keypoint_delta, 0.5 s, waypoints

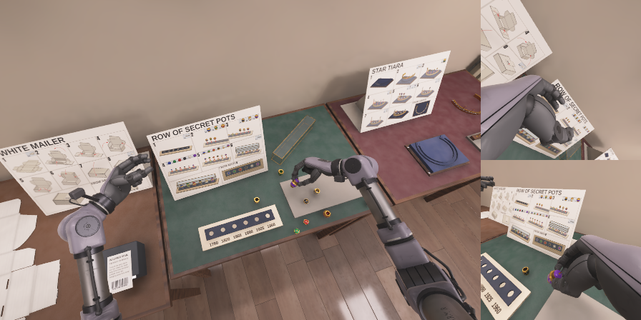R 215 745 340, -49 82 -28, -54 -3 84, 12, tips 15 32 124, 22 61 125, 5 58 125, -12 43 56, -28 40 51. L -278 568 311, 86 -1 52, 47 -40 -79, 47, tips 15 -16 124, 23 -78 126, 5 -77 125, -11 -40 66, -27 -38 59. Base. Head -17 60. Camera 877, 0 87 50, 100 0 0

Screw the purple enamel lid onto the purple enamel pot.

R399447536456478518464465490t502513496i499491497m500497499r500500501l500500500 L513540570489443487532483462t500500500i500500500m500500500r500499500l500500499
